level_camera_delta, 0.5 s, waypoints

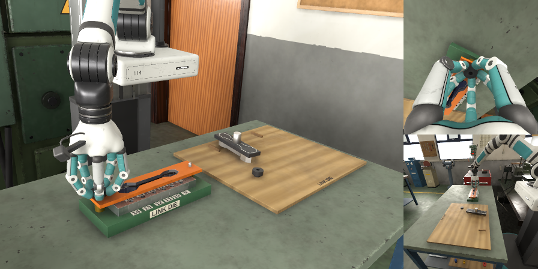R -184 383 645, 0 100 0, -27 0 96, 21, tips 0 -20 145, 18 -8 146, 13 13 145, -9 15 145, -19 -4 145. Base. Camera 457, 2 36 93, 100 -6 0

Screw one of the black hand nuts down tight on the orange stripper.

R499498500500501500501t500499500i500499500m501500500r500501500l499500500 B500500500
